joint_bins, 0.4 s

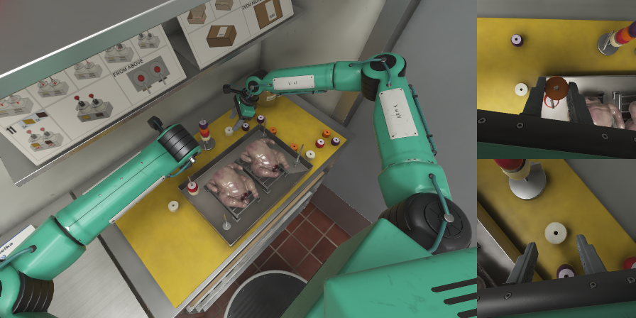R joints 93 53 -115 80 -66 48 -44, 693 -359 77, 22 36 -91, 86 -52 1, 54. L joints 94 14 -93 98 -111 81 77, 613 -59 220, 42 -8 -91, -18 -98 0, 29. Torso joints 743. Base. Camera 212 73 856, 38 -36 -86, -69 -72 0

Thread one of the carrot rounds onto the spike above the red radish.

128 128 128 128 128 128 128 124 127 129 127 135 126 129 134 61 128 128 128 128
